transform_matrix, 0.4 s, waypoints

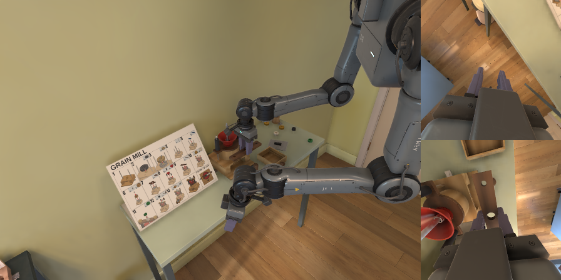R 438 -124 164, 0 0 -100, -79 62 0, 31. L 434 270 167, 26 2 -97, 6 -100 0, 34. Base. Camera 300 790 908, 25 -77 -59, -96 -25 -9
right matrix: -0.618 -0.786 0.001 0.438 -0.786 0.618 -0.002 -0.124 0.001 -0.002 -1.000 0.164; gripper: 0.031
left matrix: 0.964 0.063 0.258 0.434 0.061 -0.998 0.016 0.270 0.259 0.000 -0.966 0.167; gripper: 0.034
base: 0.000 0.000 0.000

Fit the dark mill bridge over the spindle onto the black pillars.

right matrix: -0.595 -0.804 0.001 0.514 -0.804 0.595 -0.005 -0.189 0.003 -0.003 -1.000 0.266; gripper: 0.021
left matrix: 0.964 0.063 0.259 0.435 0.061 -0.998 0.017 0.270 0.259 0.000 -0.966 0.167
